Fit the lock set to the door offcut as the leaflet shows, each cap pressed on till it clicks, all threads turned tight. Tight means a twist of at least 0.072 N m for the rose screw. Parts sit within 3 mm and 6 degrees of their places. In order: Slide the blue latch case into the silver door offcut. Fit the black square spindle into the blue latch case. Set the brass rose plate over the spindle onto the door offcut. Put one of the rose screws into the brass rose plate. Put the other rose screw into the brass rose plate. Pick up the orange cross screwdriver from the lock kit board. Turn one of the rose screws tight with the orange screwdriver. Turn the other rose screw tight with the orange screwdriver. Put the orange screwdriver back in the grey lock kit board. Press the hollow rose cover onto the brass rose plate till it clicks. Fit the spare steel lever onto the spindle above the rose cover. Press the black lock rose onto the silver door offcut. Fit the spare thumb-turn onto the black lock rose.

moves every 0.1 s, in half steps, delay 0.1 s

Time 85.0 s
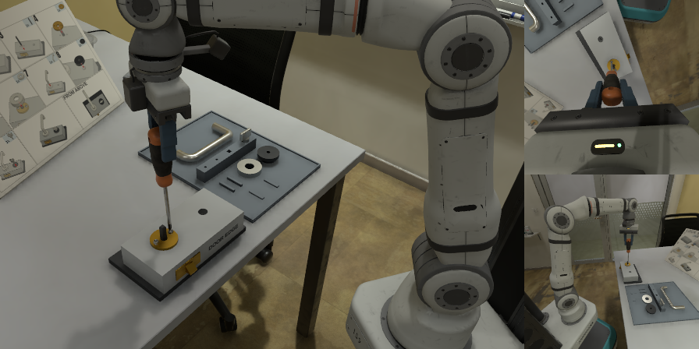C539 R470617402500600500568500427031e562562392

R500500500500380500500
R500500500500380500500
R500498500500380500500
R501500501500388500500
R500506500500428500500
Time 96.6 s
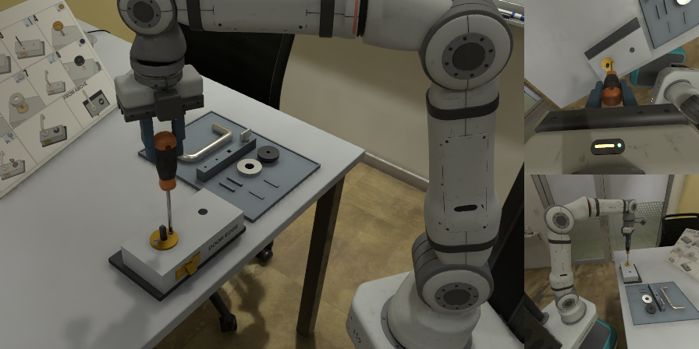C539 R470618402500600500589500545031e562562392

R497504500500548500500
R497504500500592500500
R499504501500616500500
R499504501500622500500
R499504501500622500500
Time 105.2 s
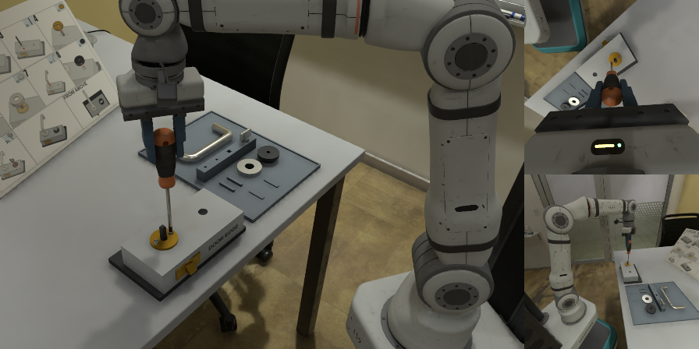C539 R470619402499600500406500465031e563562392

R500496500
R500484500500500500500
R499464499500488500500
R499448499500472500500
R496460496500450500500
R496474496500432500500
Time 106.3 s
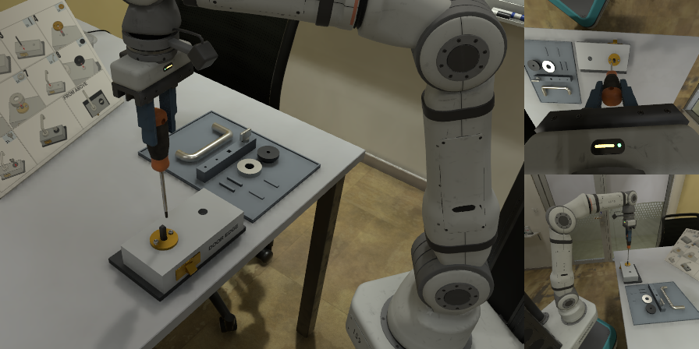C539 R468608401500600500463500407031e560563392

R496500496500418500500
R496500496500418500500
R496500496500420500500
R495500494500420500500
R495500494500420500500
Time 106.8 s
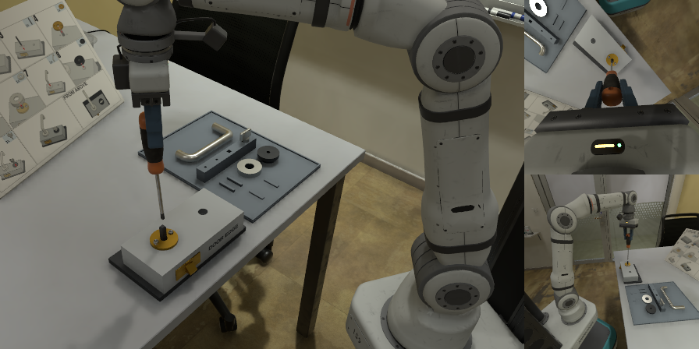C539 R467609399500600500527500404031e560563392

R495500494500420500500
R497500494500420500500
R497500494500418500500
R496502496500418500500
R495500494500420500500
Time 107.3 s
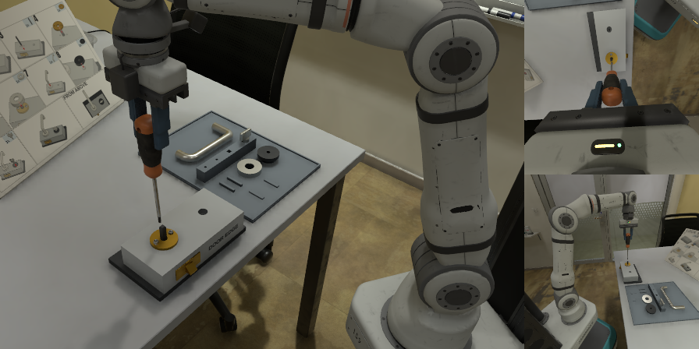C539 R466609398500600500588500452031e558563391

R495500494501420501500
R495502494500420500500
R496506496500420500500
R496516496500424500500
R497526497499430501500
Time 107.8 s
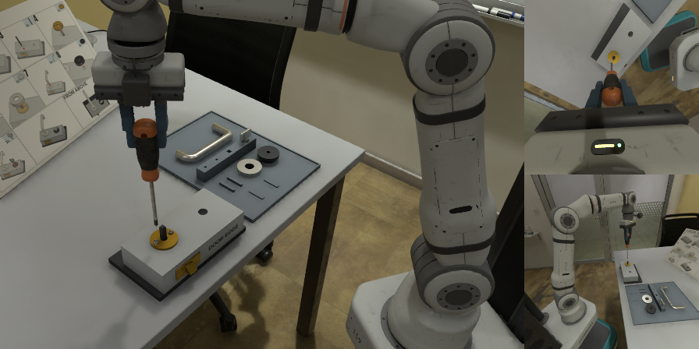C539 R465610396500600500599500514031e557563391

R497528497499450501500
R499524499500472500500
R501514499500488500500
hold
hold
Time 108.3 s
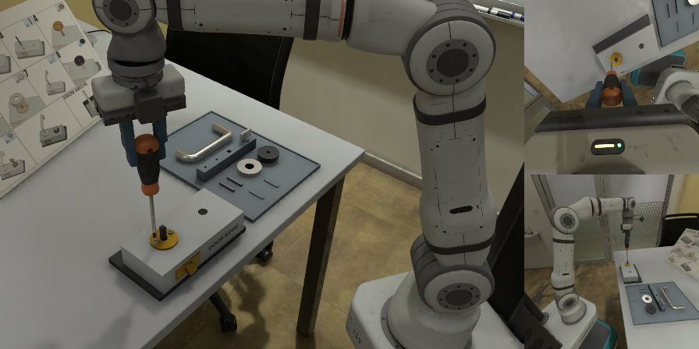C539 R464616396500600500586500551031e557563391

R500498500
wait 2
R501500501
R501508501
R500514500500508500500
R500512500500546500500
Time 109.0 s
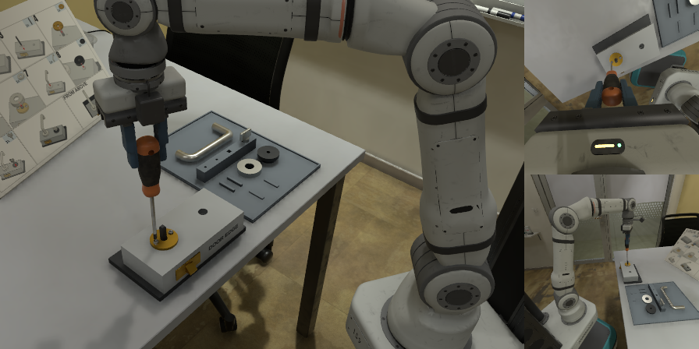C539 R465617396500600499586500550031e558563391

R500504500500590500500
R500502500500616500500
R500502500500620500500
R500502500500620500500
R499504501500622500500
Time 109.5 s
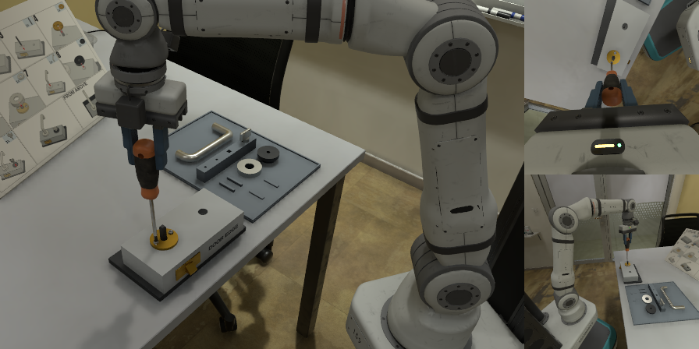C539 R465618396499600500595500469031e558563391

R499504501500622500500
R499502501500620500500
R500502500500620500500
R500502500500620500500
R500502500500620500500
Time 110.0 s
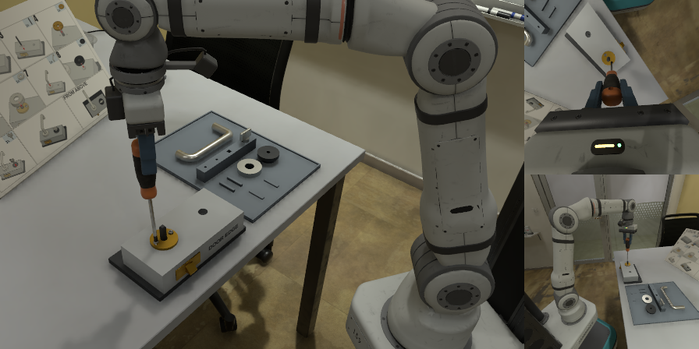C539 R465618396500600500507500400031e558563391

R500502500500620500500
R499502501500620500500
R500502500500620500500
R500502500500622500500
R500502500500620500500
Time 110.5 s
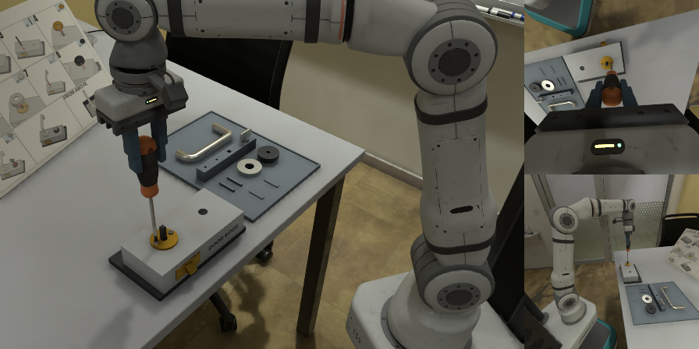C539 R465618396500600500422500437031e558563391

R500502500500620500500
R500502500500620500500
R500502500500620500500
R500502500500620500500
R499502501500620500500
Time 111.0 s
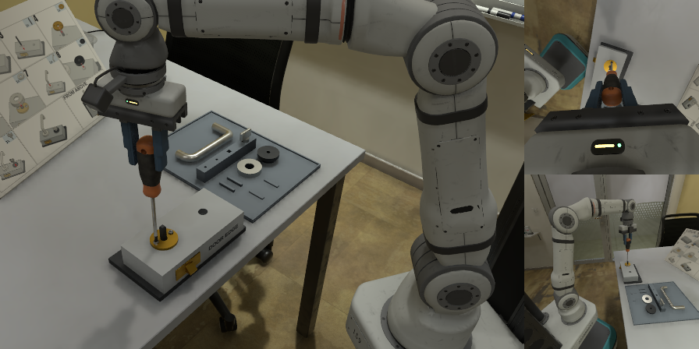C539 R465618396500600500408500538031e558563391

R499500501500612500500
R500494500500574500500
R500488500500522500500
R500488500500458500500
R500494500500408500500
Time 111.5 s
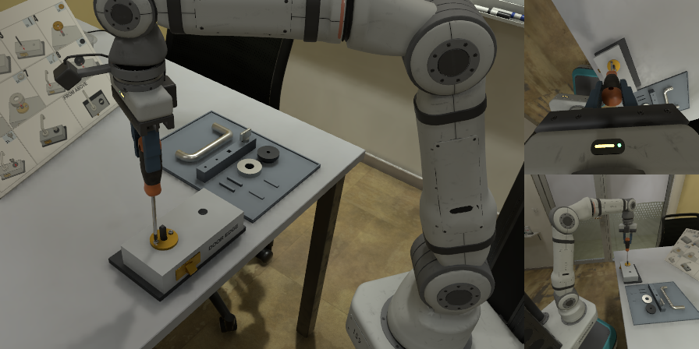C539 R465616396500600500445500584031e558563391

R500498500500384500500
R500498500500380500500
R500500500500382500500
R500500500500380500500
R500498500500380500500
